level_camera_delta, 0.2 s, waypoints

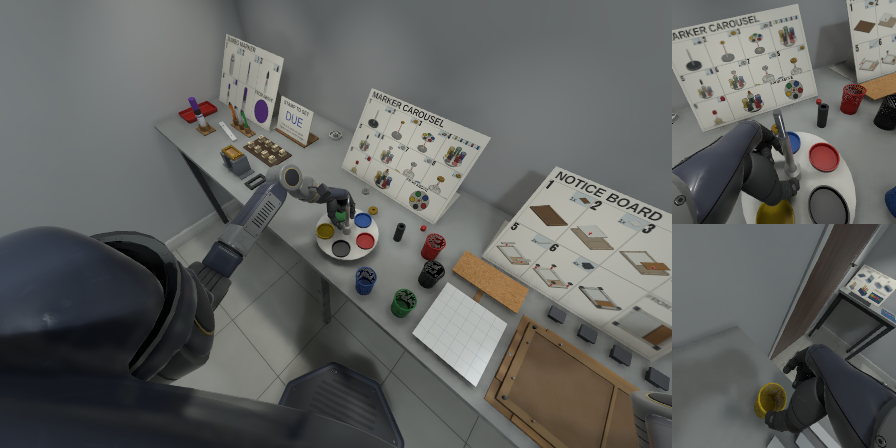R 864 554 -48, 8 97 25, 94 1 -35, 41, tips 15 9 125, 15 85 126, 6 44 75, -10 40 66, -21 39 60. L 28 596 454, 32 90 -31, -68 -1 -73, 24, tips 15 -20 125, 16 -73 126, 6 -44 69, -10 -41 60, -22 -40 55. Base. Camera 680, 0 81 59, 100 0 0

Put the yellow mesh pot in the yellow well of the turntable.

R502509498500500500501t500500500i500500500m500500500r500500500l501500500 L475467515501498500499t500500500i500500500m500500504r500500504l500500502 B500500500
